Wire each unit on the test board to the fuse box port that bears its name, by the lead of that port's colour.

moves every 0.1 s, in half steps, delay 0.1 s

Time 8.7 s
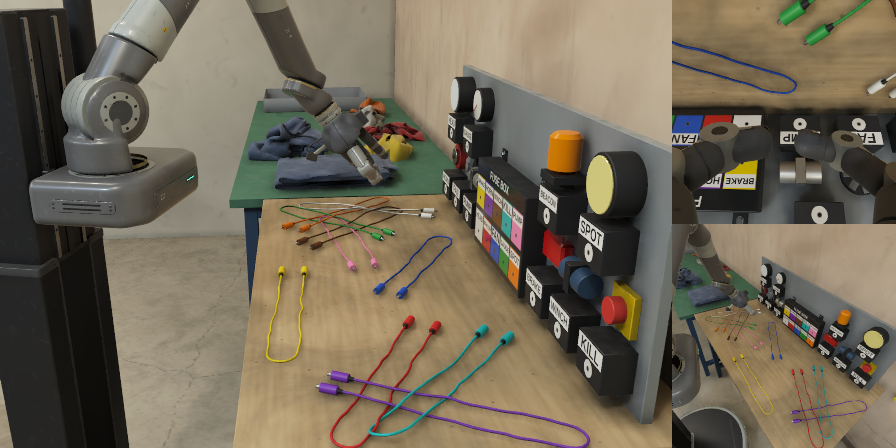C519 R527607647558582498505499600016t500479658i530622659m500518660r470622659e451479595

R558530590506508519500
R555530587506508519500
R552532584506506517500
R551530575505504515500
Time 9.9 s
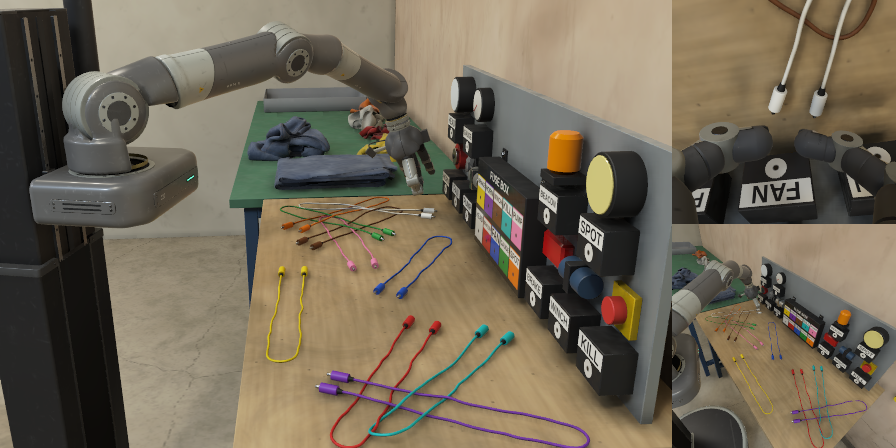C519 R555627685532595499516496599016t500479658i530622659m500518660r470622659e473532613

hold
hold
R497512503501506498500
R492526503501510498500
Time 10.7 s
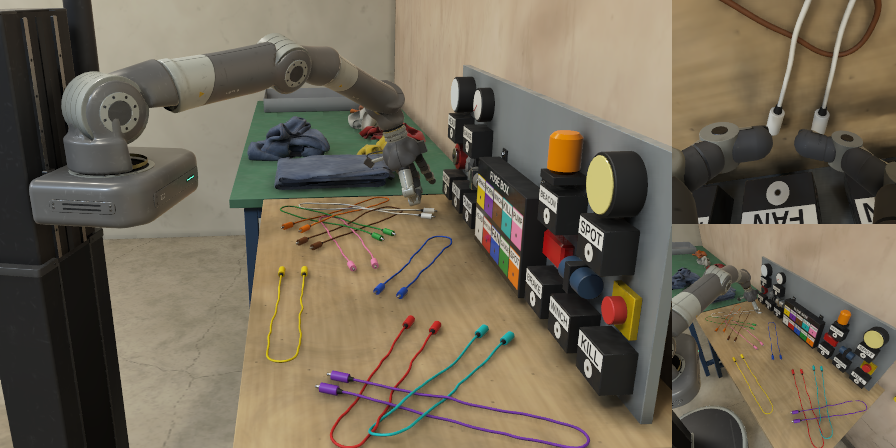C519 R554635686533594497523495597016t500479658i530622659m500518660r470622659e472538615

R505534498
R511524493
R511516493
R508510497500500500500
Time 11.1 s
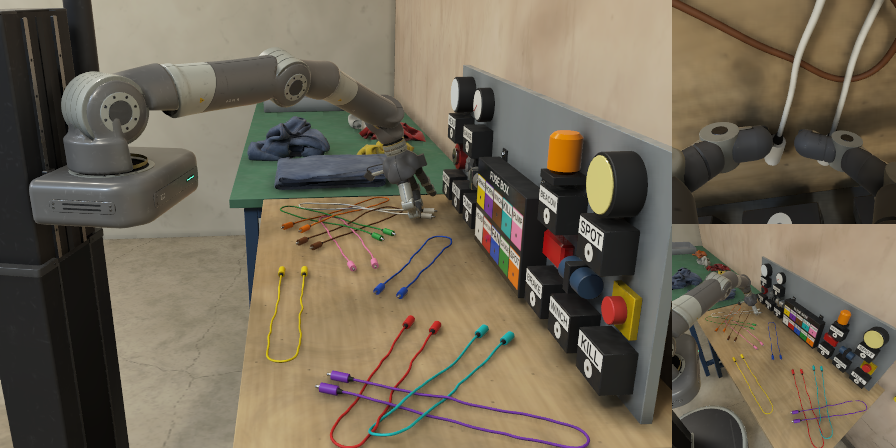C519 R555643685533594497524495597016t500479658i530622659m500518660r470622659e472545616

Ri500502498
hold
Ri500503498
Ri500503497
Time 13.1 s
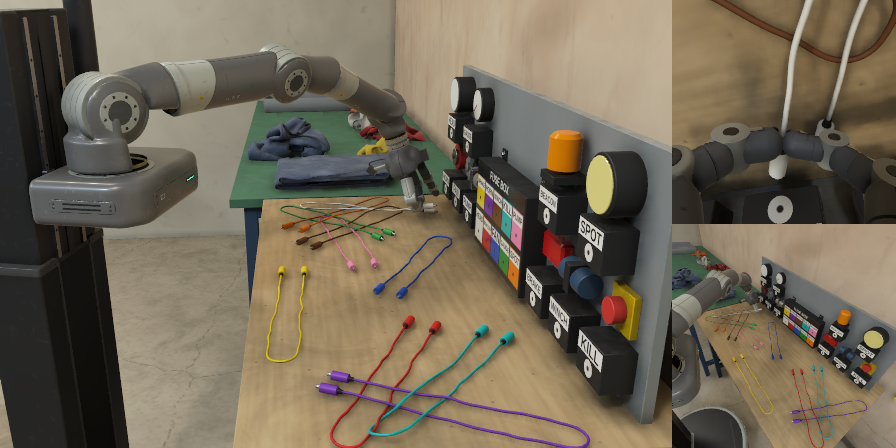C519 R556638685533594497524495597000t500487657i530609669m500509659r470605672e472542616

Rt500502499i500494503m500497499r500505496
R499496497i500498501r500508494
R494478493i500501499r500510494
R490458488500498500500t500503499m500495498
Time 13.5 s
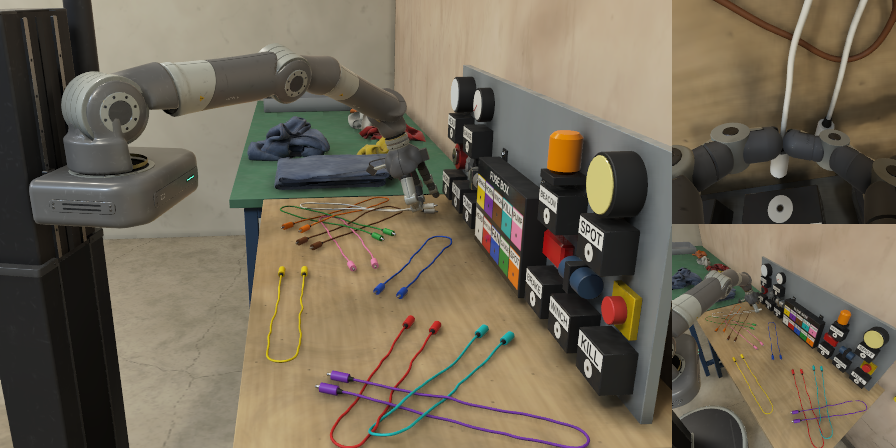C519 R555637685533594496524495597000t500487657i530602673m500509659r470604672e472539615

R482448474500494500500t500504498i500499500r500506496e512414464
R477448459502492501500i500496502m500494497r500499501
R474448445502490501500t500505497i500495503m500493496r500495503
R466452436501488503500i500496502m500492496r500497502
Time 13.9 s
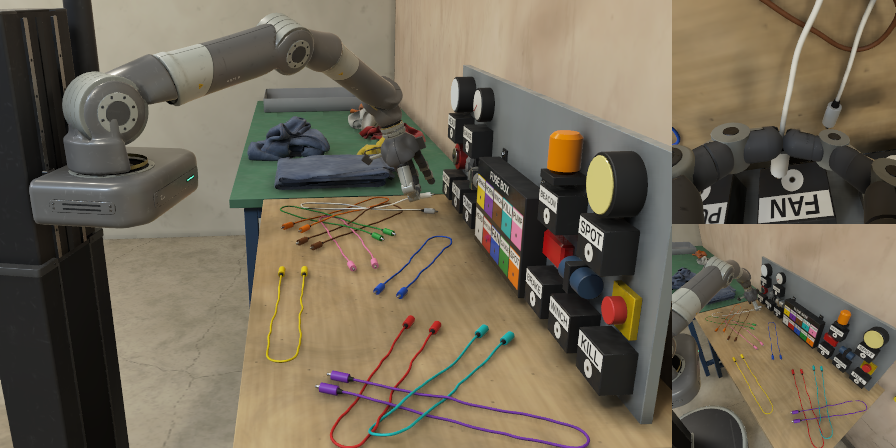C519 R551627678534594499519494598000t500487657i530601673m500509659r470611668e474517605

R461458428501486503500i500496502m500493496r500499501
R464480414501484503500t500506497i500497501m500491495r500497502
R466504402501482503500t500507497i500497501m500490495r500498501
R480522394501480503500t500507496i500499501m500489494r500500499
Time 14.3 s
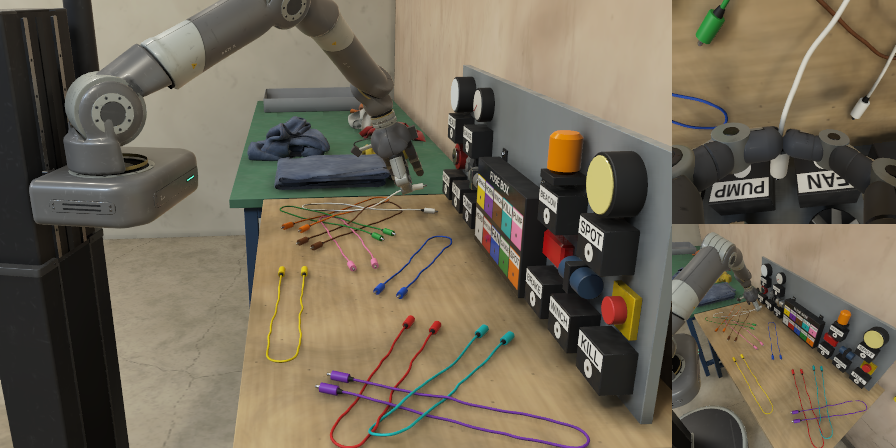C519 R543620661534594504508493599000t500487658i530597675m500509659r470606672e473498590

R499530390501480503500t500508496i500501500
R514536390501480503500i500502499m500487492r500507496
R521536394501480503500t500509495
R534534404501482503500m500486492e534516416
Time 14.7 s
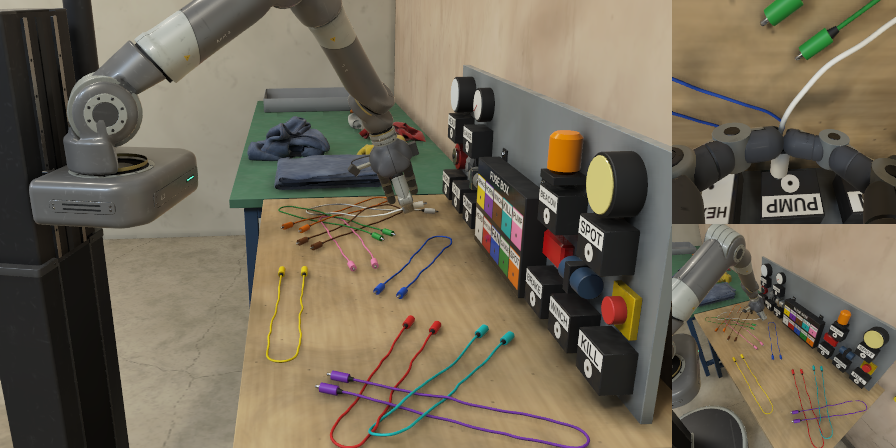C519 R544627638532594511492491599000t500487658i530597675m500509660r470604673e476493573

R548534418504484501500t500509494m500485491
R556530438502488501500t500510494i500499501m500484491r500502498
R552524458502492501500i500498501r500501499
R543518478t500509495i500497501m500486492
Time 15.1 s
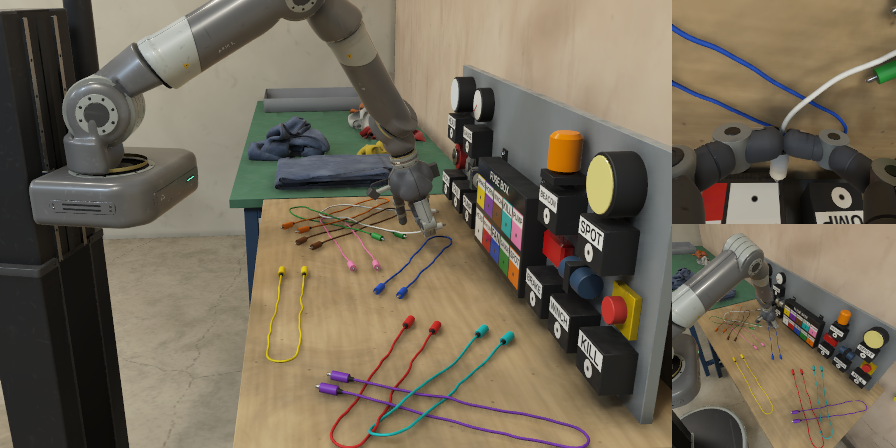C519 R554633622529594515481490598000t500488658i530597675m500509660r470606672e484501559

R534514489500500500500t500506497i500497501m500490495r500503498
R518506496t500505497m500492496
hold
R500498500
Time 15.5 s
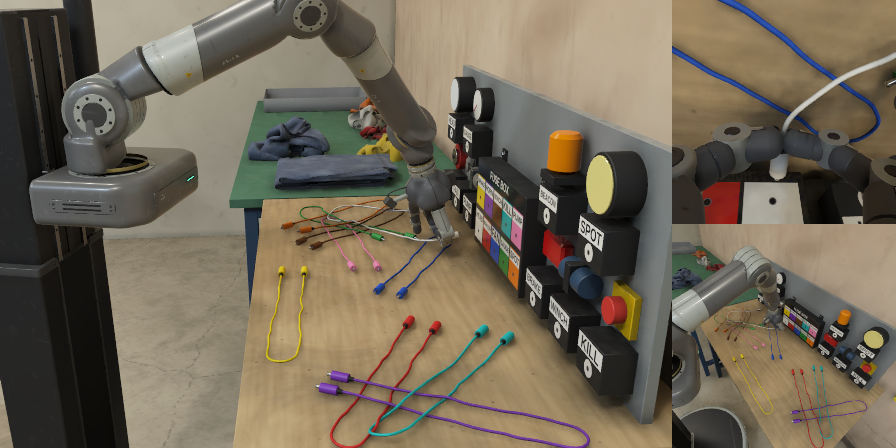C519 R560636620529594516480490598000t500487658i530594676m500509660r470604673e486505557

hold
hold
hold
R508498501499502502500
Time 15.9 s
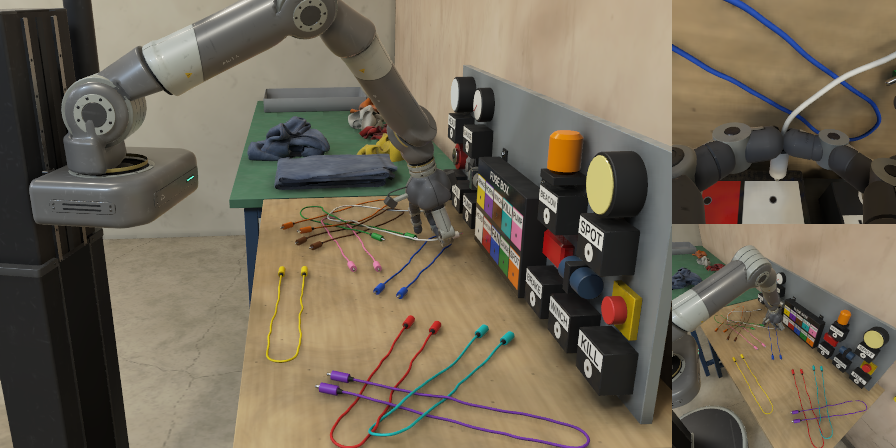C519 R560636620529594516480490598000t500487658i530594676m500509660r470604673e486505558

R518498504498502506500
R524498505498502510500
R528496504498504510500
R529496502
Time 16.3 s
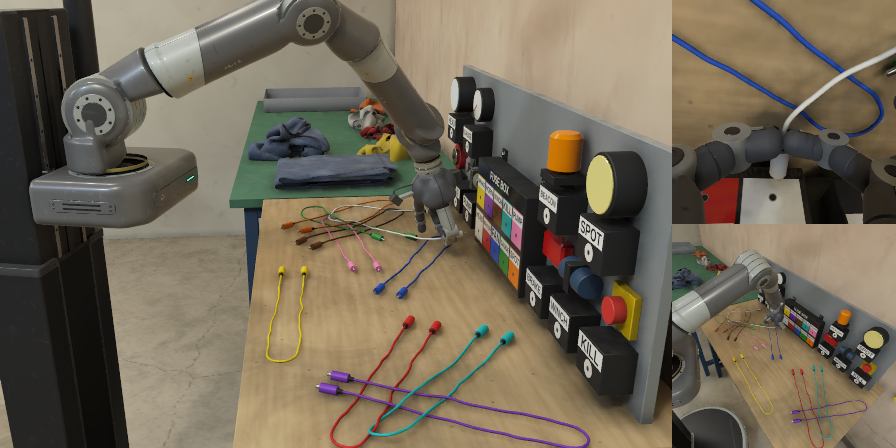C519 R563636621525596514482490598000t500487658i530594676m500509660r470604673e488509557

R526498504499500502500
R523500502
R519498501
R516492502502502494500
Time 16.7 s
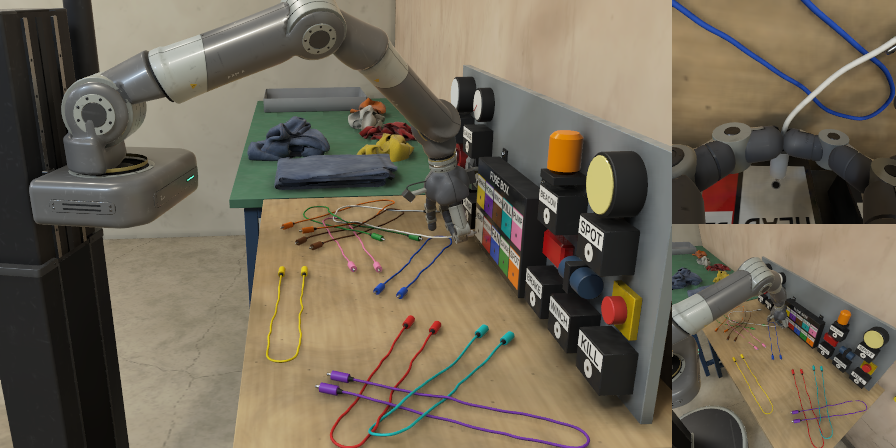C519 R569635621522597514484490598000t500487658i530594676m500509660r470604673e490515558

R520482503502502490500
R525480503501500492500t500507496m500490494
R527486502502500494500t500508495m500488493
R530490501t500510494m500487492
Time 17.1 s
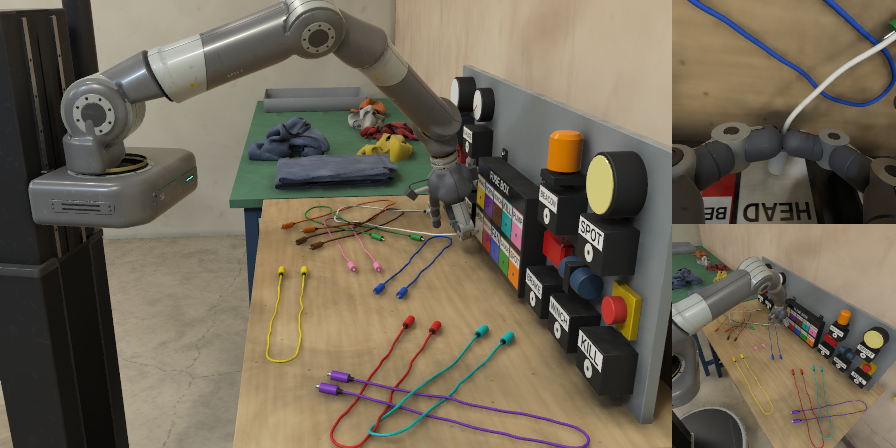C519 R571634622526596514484490598000t500487659i530594676m500509660r470604673e490514559

R534488500m500485491
R532492501t500511493m500484490
hold
R523492502
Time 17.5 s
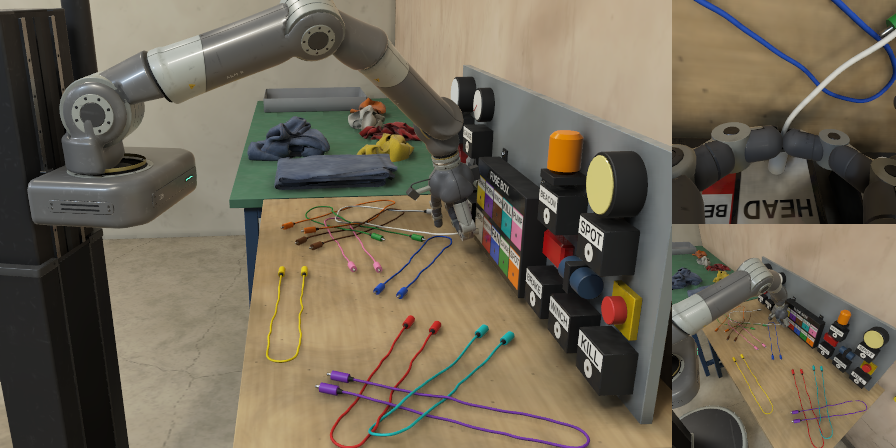C519 R572633622526596515485489598000t500487659i530594676m500509660r470604673e490515559

R515492501500498496500
R506492500
R498492499
hold
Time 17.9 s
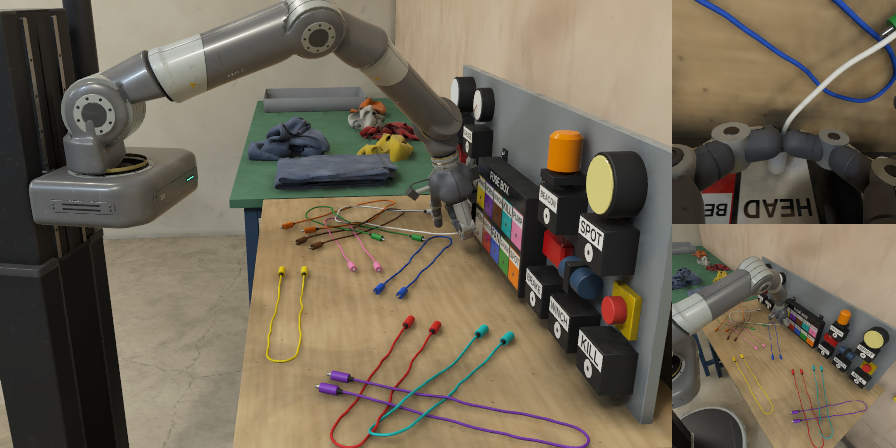C519 R572633622527595514485490598000t500487659i530594676m500509660r470604673e490513559

hold
hold
R497496501t500510493i500503499m500486491r500505496
Rt500503496i500514493m500495496r500510493
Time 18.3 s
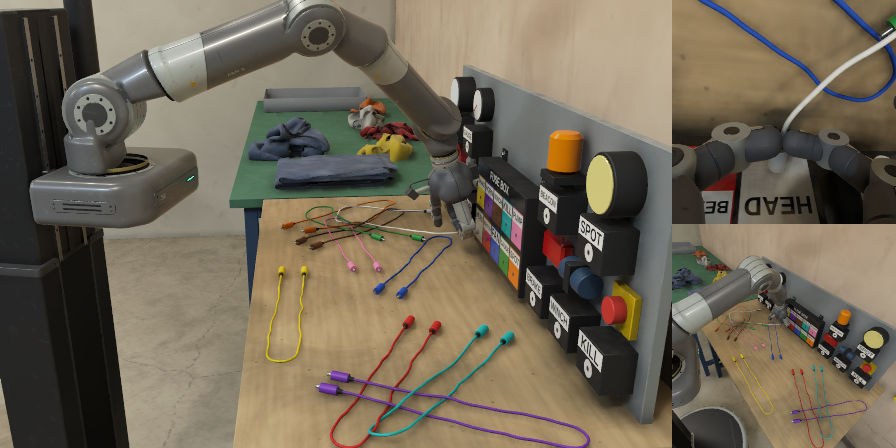C519 R571633622527595514484490598000t500487659i530594676m500509660r470604673e489512559

R496492500t500495499i500521488m500506499r500517487
R494488500t500492500i500516490m500510500r500516488
R491474496t500492500i500516489m500511501
R486464497t500495500i500512490m500506501r500507495
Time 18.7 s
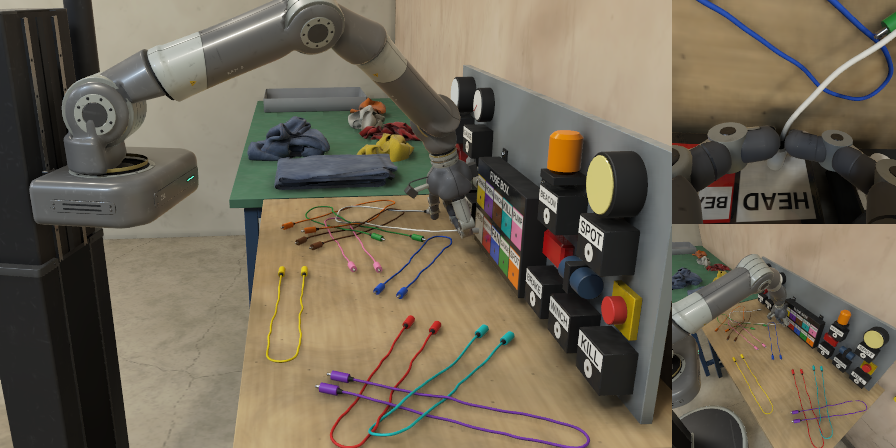C519 R570631622527595515484490598010t500482658i530614665m500515659r470615665e488510558

R468456501500504500500t500498499r500505496
R447452506498510499500t500500499r500505496
R424452514498520499500r500506495e455426522
R411458522496528499500e447426538
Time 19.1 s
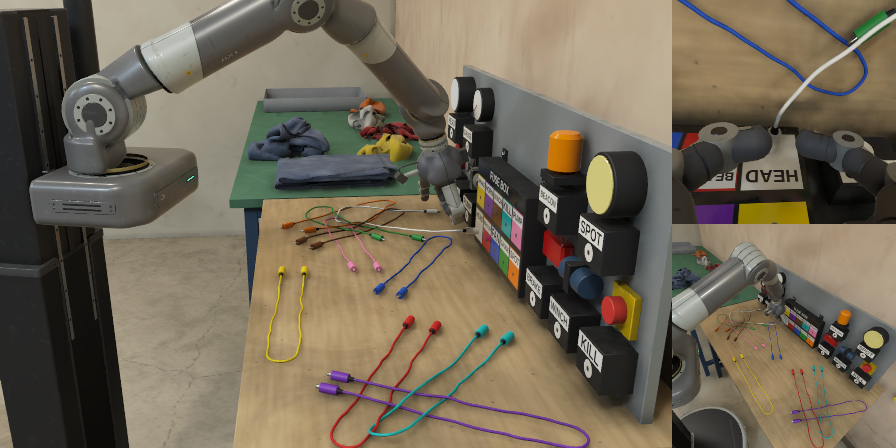C519 R562621622529595513489490599017t500479657i530624657m500519660r470621660e481496560

R410468524496532500500e443434554
R415476526496534500500e447448557
R429484523496530500500
R444490519496524500500
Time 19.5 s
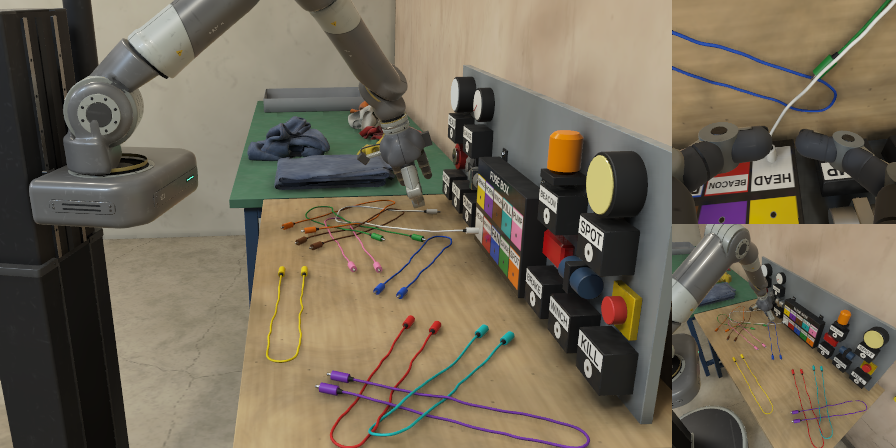C519 R543614628532595503513492599017t500479657i530624657m500519660r470625657e469484571

R458494514497518501500
R470496512497510501500
R483498504
R496500500500502500500
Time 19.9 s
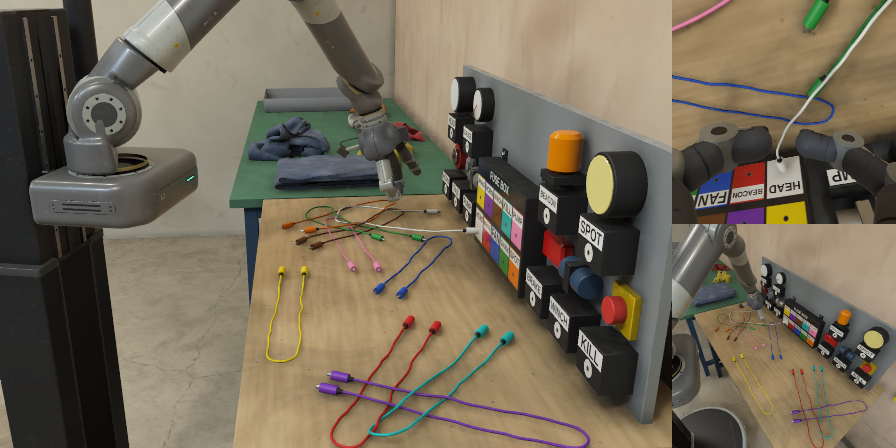C519 R534613630532595498524494597017t500479657i530624657m500519660r470625657e465481575

R501500498
hold
B500500501
B498500509
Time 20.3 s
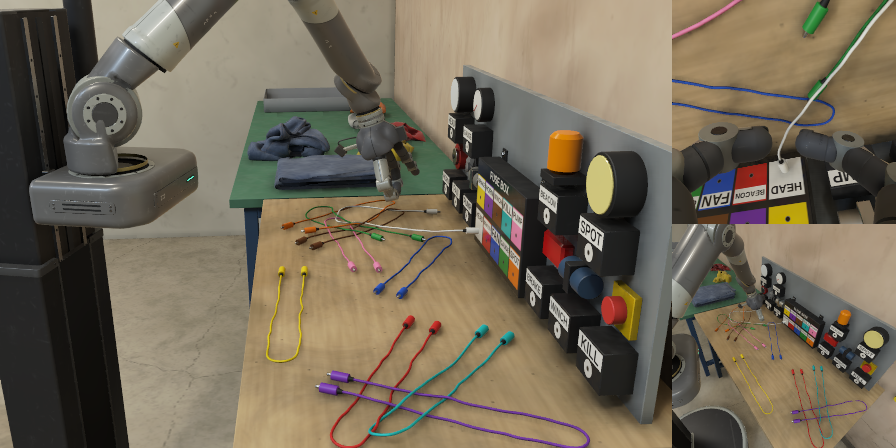C519 R534613630532595498525494597017t500479657i530624657m500519660r470625657e465481575

B495500523
R497500503 B492500539
R496498505 B489499552
B487499562
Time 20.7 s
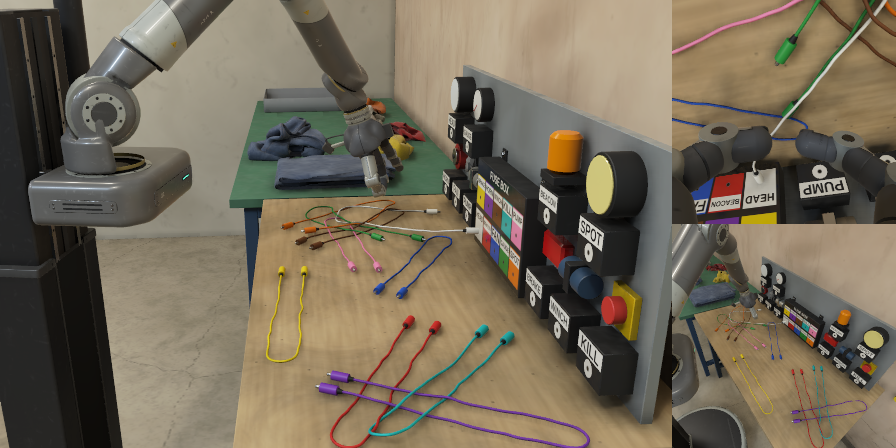C519 R522613646532595501515494599017t500479657i530624657m500519660r470625657e459481584

R497498501 B486499567
B486499569
R500500500 B486499567
B487499561
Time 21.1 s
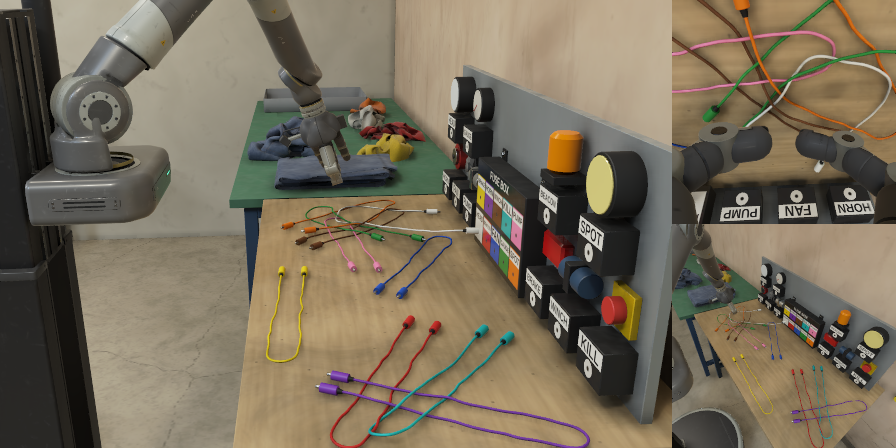C519 R497613671531595507496494600017t500479657i530624657m500519660r470625657e449481596

B489499550
B492500537
R503500497 B495500523
R505500498 B500500507
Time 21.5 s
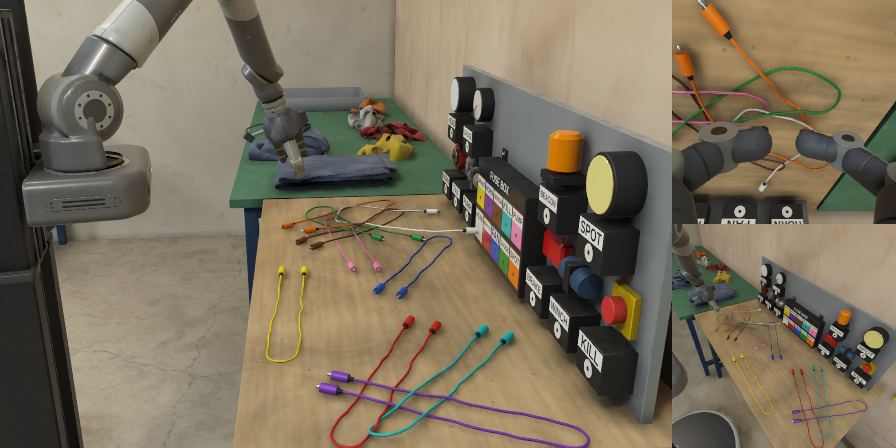C519 R475613686530595511483494598017t500479657i530624657m500519660r470625657e437481606

R505500498 B512500492
B527499479
B541499468
R507504498 B550498462
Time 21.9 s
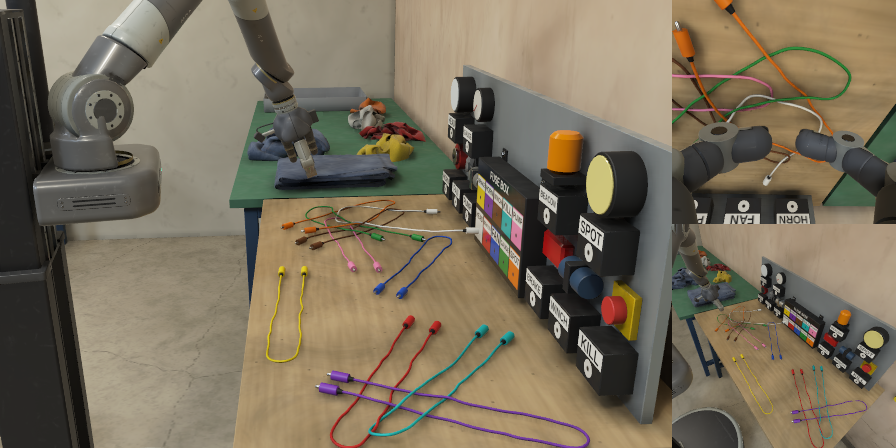C519 R492613683531595510487494599017t500479657i530624657m500519660r470625657e449481606

R501500498 B553498460
B550498462
B542498469
B529499479
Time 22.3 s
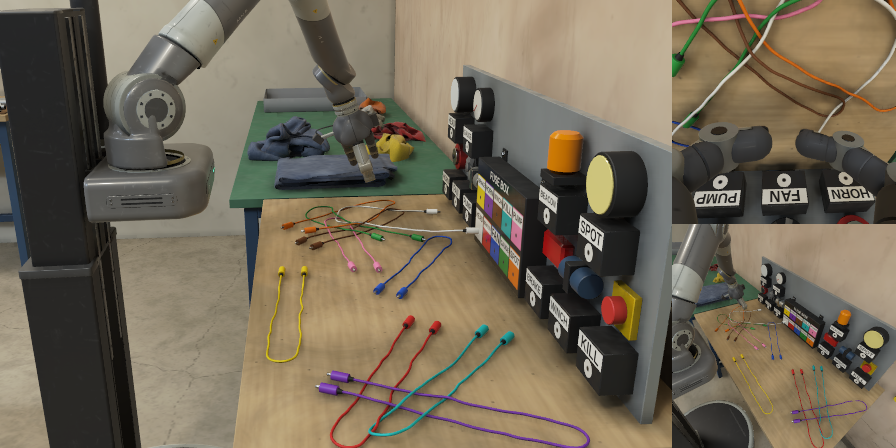C519 R528613671531595506499494600017t500479657i530624657m500519660r470625657e475481600

B513500492
R492498503
hold
hold
